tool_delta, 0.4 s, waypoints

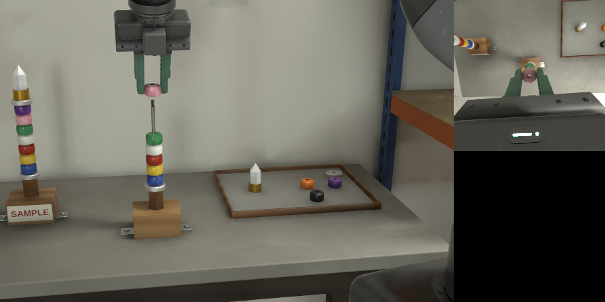R -119 205 977, -7 94 34, 98 0 20, 26. Camera 465, 0 31 95, 100 0 0

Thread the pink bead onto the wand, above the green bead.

R496500529500500500474
